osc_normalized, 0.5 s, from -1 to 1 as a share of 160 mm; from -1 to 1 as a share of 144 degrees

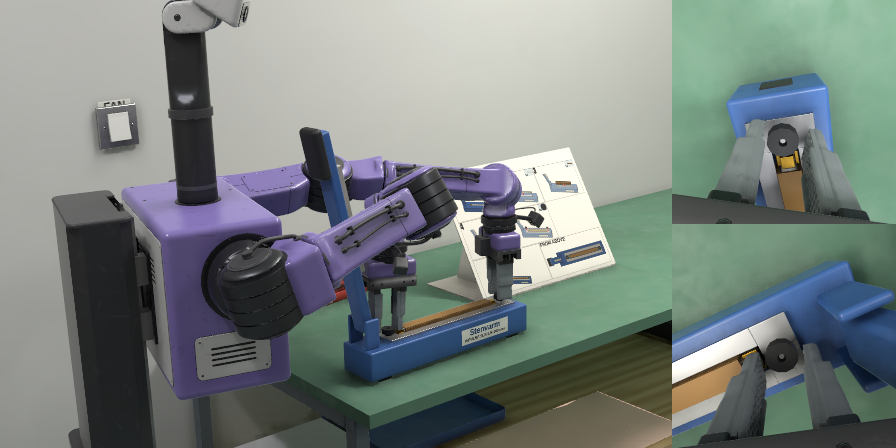R 413 149 85, -6 -1 -100, -100 -2 6, 32. L 686 212 86, 0 -1 -100, -9 -100 1, 32. Base. Camera -284 -1479 736, 34 91 -25, 93 -36 -5

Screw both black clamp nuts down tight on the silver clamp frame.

[0.000, -0.019, -0.001, 0.031, 0.012, 0.442, 0.32, -0.002, 0.004, -0.003, 0.000, 0.004, 0.445, 0.32, 0.000, 0.000, 0.000]
